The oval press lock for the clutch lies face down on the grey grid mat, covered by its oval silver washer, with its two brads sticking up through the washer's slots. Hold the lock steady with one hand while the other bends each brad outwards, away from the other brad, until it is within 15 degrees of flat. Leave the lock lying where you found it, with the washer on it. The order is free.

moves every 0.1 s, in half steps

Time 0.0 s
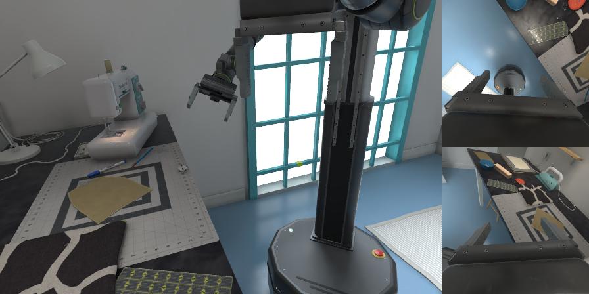C524 R483556452466550420409463516110e533501556 L519522347500600500412500547110e575492388

R502498500500500500490 L504498501
R497506503497504497500
R492518506491512494484
R487530509486518490500
R483534510483524487479
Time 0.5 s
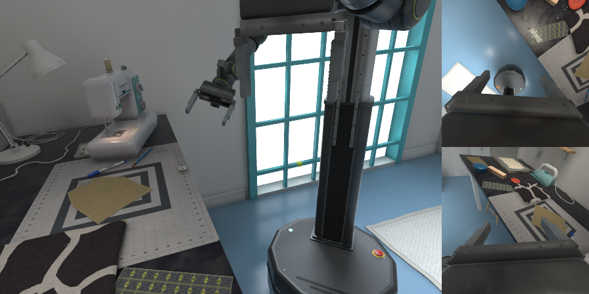C524 R480561453461546420409470528110e535503554 L519522347500600500412500547110e575492388

R483536512483528487500
R484536513484530490473
R484536513486530490500
R484536513486532490478
R484536515488534491500
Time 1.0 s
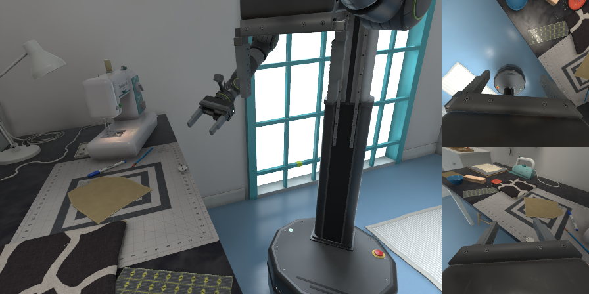C524 R475571456443539428419486557077e543511547 L519522347500600500412500547110e575492388

R484536517490534489495
R484536515492534490500
R482538514494534490494
R482538514496534491500
R482540514497534489494
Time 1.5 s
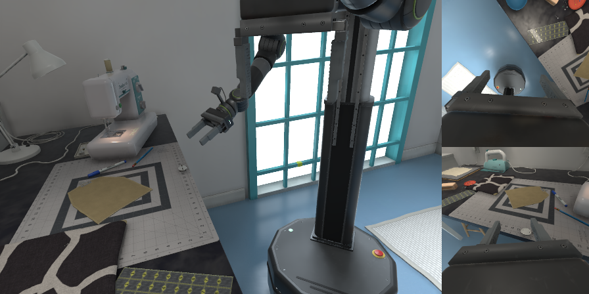C524 R469581459426542447441497580060e548518538 L519522347500600500412500547110e575492388

R481542512499534487500
R477542509501534486500
R476544506504532483500
R474548504507528479500
R479542501509524482500
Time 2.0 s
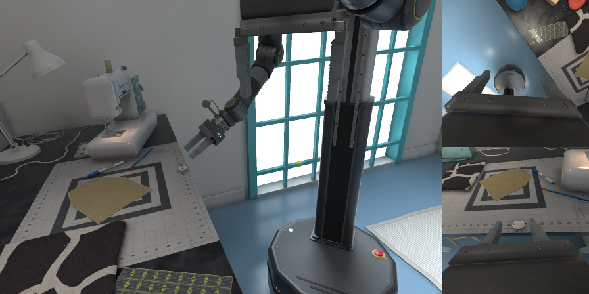C524 R462594461422556472466501594060e544524527 L519522347500600500412500547110e575492388

R484532500508518483500
R492518500505510489500
R498506500
hold
hold
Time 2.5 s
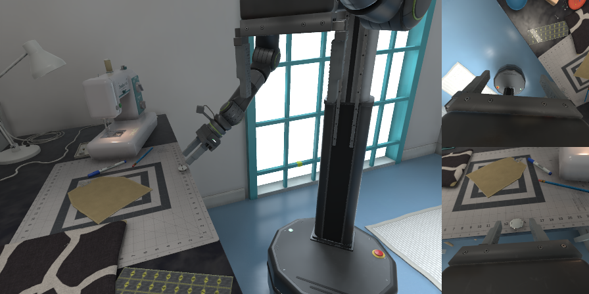C524 R460598461424561478473500596060e540527523 L519522348500600500412500547110e575492388

hold
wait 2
R501496502
hold
R504496501
hold
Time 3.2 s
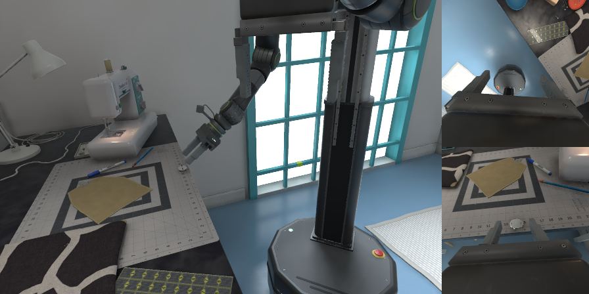C524 R460597461424561478473500596060e540527524 L519522347500600500412500547110e575492388

hold
R492508498500502500494
R484518498500506500500
R482524498500506500500
R486526497500506500500
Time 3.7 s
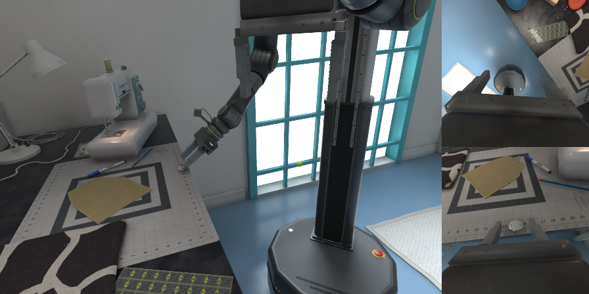C524 R457601460423561481476500597060e537528520 L519522347500600500412500547110e575492388

R490522498
R496518499
R498512501
R500508500
hold
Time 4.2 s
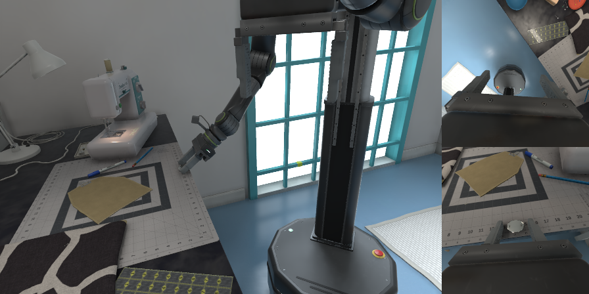C524 R455606460423561482477500597054e534529517 L519522347500600500412500547110e575492388

hold
hold
R502502500500500500460
R501502502500500500460
R501502502500500498460
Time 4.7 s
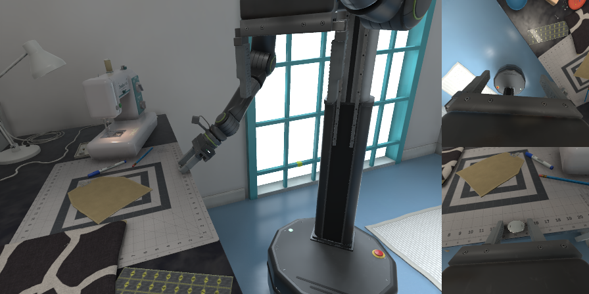C524 R455606459423561482477500597044e534530516 L519522347500600500412500547110e575492388

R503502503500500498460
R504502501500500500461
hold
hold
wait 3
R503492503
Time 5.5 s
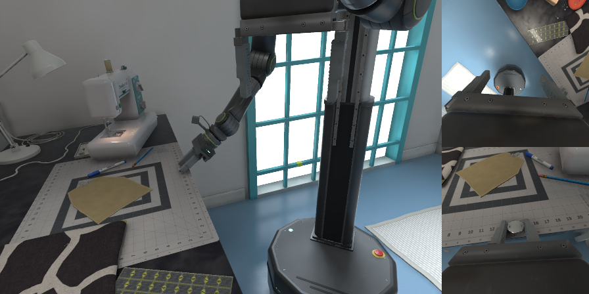C524 R455606460423561482477500597037e534530516 L519522347500600500412500547110e575492388

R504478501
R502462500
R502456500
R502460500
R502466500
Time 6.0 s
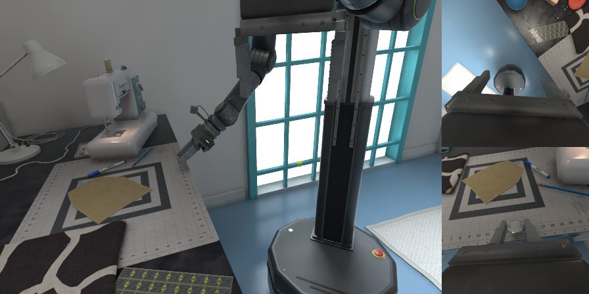C524 R455596459423561482477500597039e536528521 L519522348500600500412500547110e575492388

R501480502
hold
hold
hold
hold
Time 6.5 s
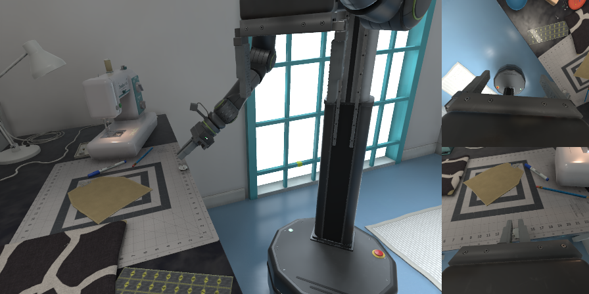C524 R455595460423561482477500597005e536527522 L519522347500600500412500547110e575492388

hold
hold
R502498500500500500540
R502498500500500500540
R502498500500500500540
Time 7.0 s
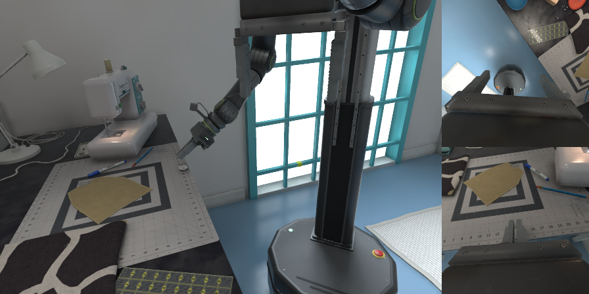C524 R455595460423561482477500597012e536527522 L519522347500600500412500547110e575492388

R502498500500500500540
R502498500500500500540
R502498500500500500527
hold
hold
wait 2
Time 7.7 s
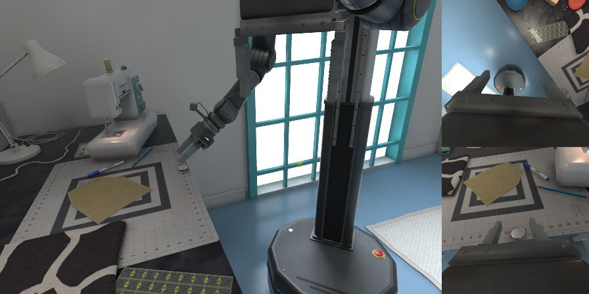C524 R455595460423561482477500597060e536527522 L519522347500600500412500547110e575492388

R505512503500492500494
R507528504500484500500
R505534505500482500500
R503534503500486500500
R504528501500492500500
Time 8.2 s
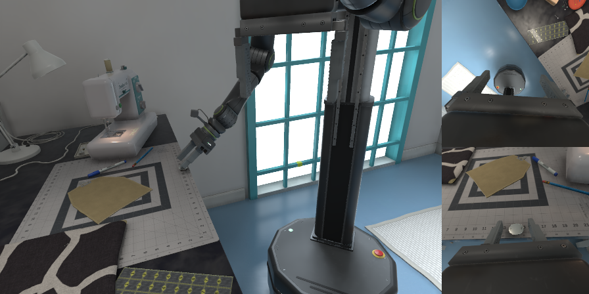C524 R455602460426561473466499594054e534527523 L519522348500600500412500547110e575492388

R502522500
R502516500
R502510500
hold
R501502502500500500460
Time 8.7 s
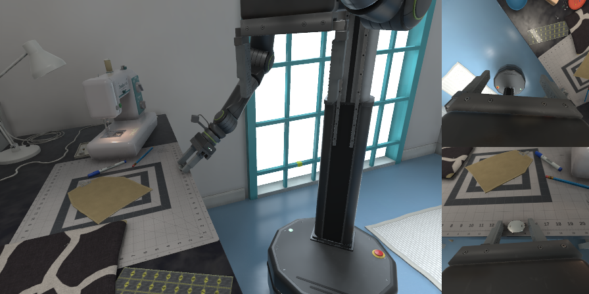C524 R456606460426561472465500594054e533528521 L519522347500600500412500547110e575492388

R501502502500500500460
R502502500500500500460
R502502500
hold
hold
hold
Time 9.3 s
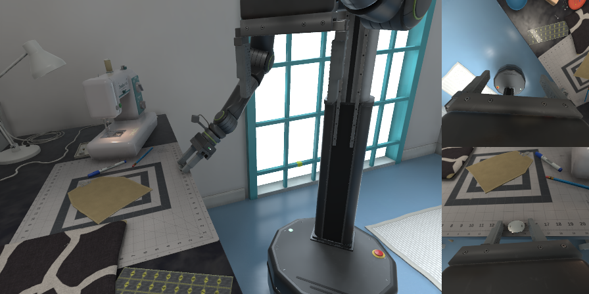C524 R455606460426561472464500593054e533528521 L519522347500600500412500547110e575492388

hold
hold
R501502502500500498461
hold
hold
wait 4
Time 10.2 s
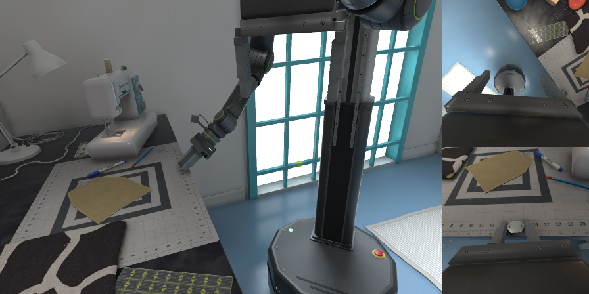C524 R455606460426561472464500593037e533528521 L519522347500600500412500547110e575492388

R501492502
R501480502
R502464500
R504456501
R504458501
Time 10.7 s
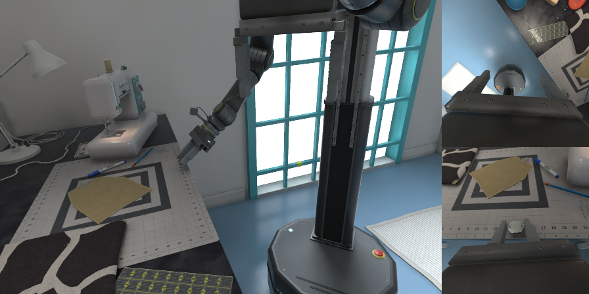C524 R455598460426562472464500593037e534526525 L519522348500600500412500547110e575492388

R502466500
R500480500
hold
R502498500
hold
hold
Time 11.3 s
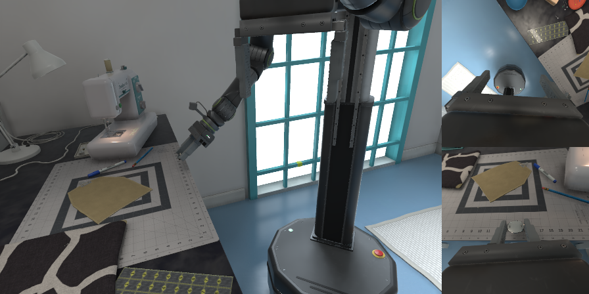C524 R455595460426561472464500593037e534525527 L519522347500600500412500547110e575492388

hold
hold
R504500501
hold
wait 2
R517494488497490503500 L508508500507504504460
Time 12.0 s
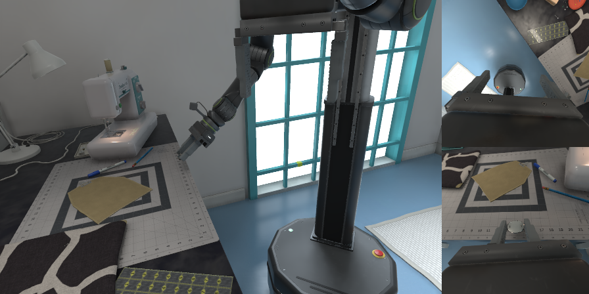C524 R456595460426561471463500593037e534525527 L519522348500600501412499547110e575492388

R532492473494480507500 L515520499515506506460
R543490461494472509500 L523528499521508507460
R551490453492466508500 L527532500524510510460
R554488449492464508500 L527532500524512512460
R551488451492464506500 L524530504524510512460
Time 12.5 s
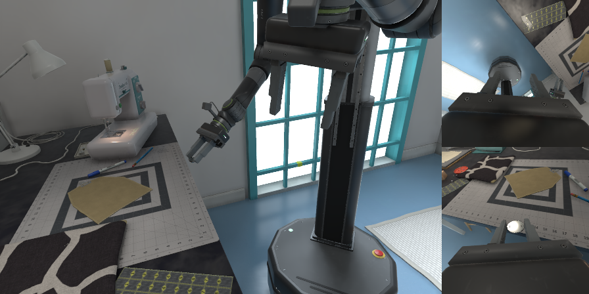C524 R468592448434553447438502579037e542525527 L524530347492597522417481553057e582496382

R551490451492462506500 L523528506525510515460
R551490451494462507500 L523526506525510516500
R551490451496464507500 L523524506523508516500
R551488451494462507500 L523522508522506518500
R551490453494462507500 L522522510522506518500
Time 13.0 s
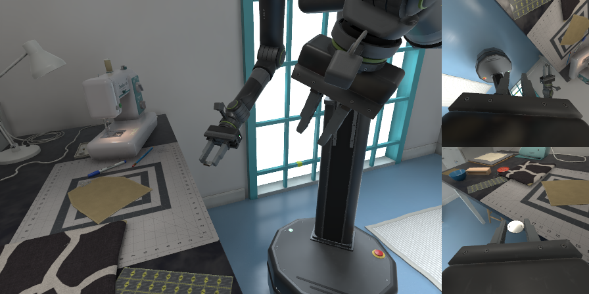C524 R482590434454546424415501552037e545525526 L530538349480588544426457552025e591500377

R550492455496462507500 L522520510522506520500
R550492457499462506500 L522518512521504522500
R550492457499462506500 L522518512519504521500
R548490454497464505500 L520518511519502521500
R548490456496464507500 L517516513519500523500
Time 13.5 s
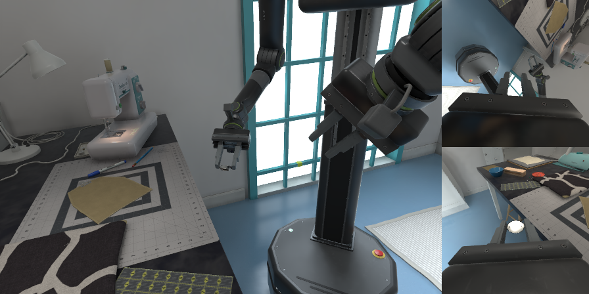C524 R495588421481542411402496519037e544527522 L535543352466572560439434544025e600505375

R547492458498462508500 L519516513517500523500
R546490458499462506500 L517516513517498523500
R546490458499462506500 L517514513517496525500
R546492458500462508500 L517516515516496527500
R545492460500464508500 L515516514514494526500
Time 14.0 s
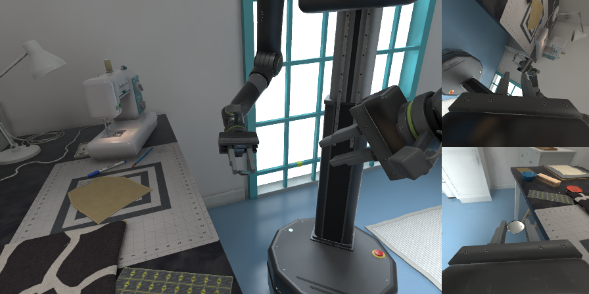C524 R508586410510541409402489484037e540530514 L539548355449552569456416531025e609511376

R545492462500464506500 L513516514515492524500
R545490462500462506500 L513518516513490524500
R543490461500462506500 L513520516513490524500
R542492463502462507500 L512520517513488524500
R542494465502464507500 L510522517511484523500
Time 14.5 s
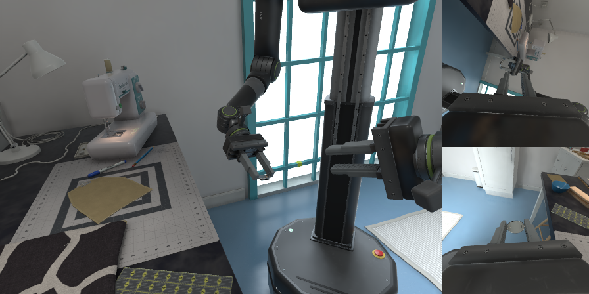C524 R520584399539543419415483451037e536534503 L542554359433530568475405516025e616518381

R542492465505464505500 L510526519509482523500
R541492467505462505500 L511528521509482523500
R539494468507462506500 L511532523507480520500
R537494468507464506500 L508536525508478518500
R536494472509464506500 L507538529506478516500
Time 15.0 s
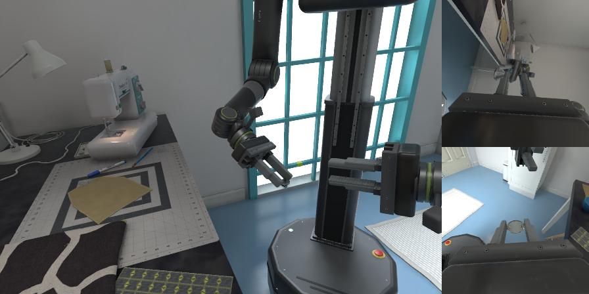C524 R530582389561550439438483424037e532535486 L544563364417510555492400506025e623525390

R535496476511464507500 L507542531505476514500
R532496477513466505500 L508546535505474512500
R528496478516466504500 L507550539506472510500
R525496482518466502500 L505554547502472507500
R522496485518468502500 L504556550503472503500
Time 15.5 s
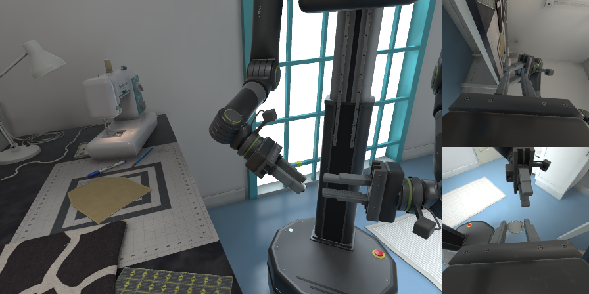C524 R538582383575559470467493406037e528533467 L545577375405500532500400501025e627531405

R517498490516476502500 L504544542502478500500
R512498495512482501500 L502530532500486500500
R507498498 L502514517500492500500
hold
R501498502500500500500 L501498502
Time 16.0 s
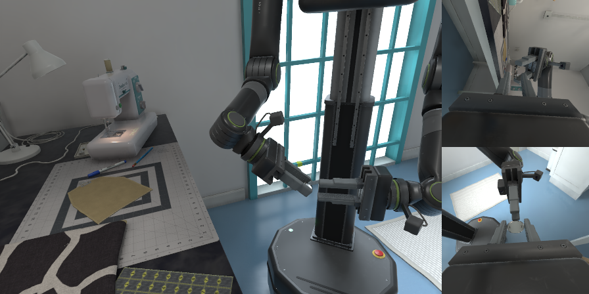C524 R541582382577561482478500403037e527531457 L546583380403500522500400500025e628533413

hold
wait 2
R500500502
L501496502
R500498502
hold
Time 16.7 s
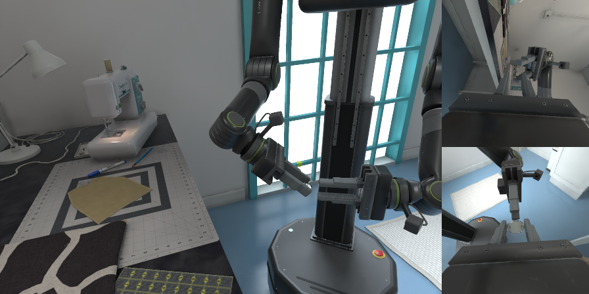C524 R540582382577561482477500403037e527531457 L546583381403500523500400500025e628533414

hold
hold
L484498506
L467498510
L460498513
L460498513
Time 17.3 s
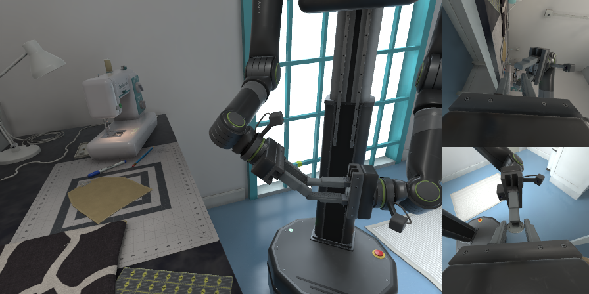C524 R540582382577561482477500403037e527531457 L538583382403500523500400500025e624532413

L467498510
L476498506
L488498505
hold
hold
L504498501500500500493
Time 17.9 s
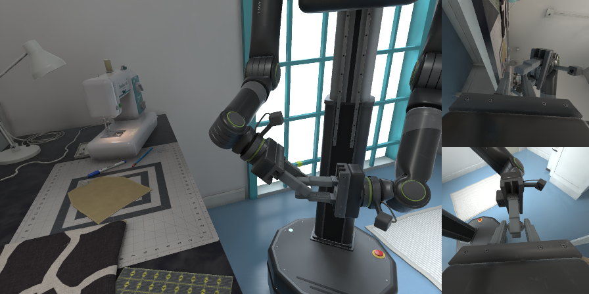C524 R540582382577561482477500403037e527531457 L534583384403500523500400500025e620531412

hold
hold
hold
L501498502
L502498509
